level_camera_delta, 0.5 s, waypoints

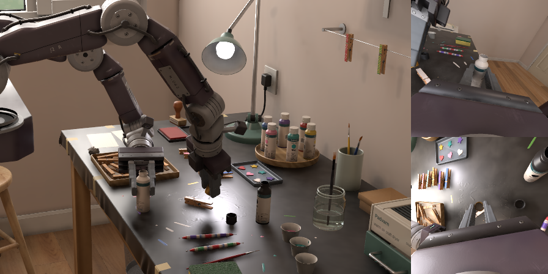R 33 646 1497, 8 88 47, 58 34 -74, 23. L -125 644 1470, 13 23 -96, -99 0 -13, 30. Camera 699, 1 33 94, 100 -3 0

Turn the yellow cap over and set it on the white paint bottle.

R489491449514578581495 L500500500500500500496
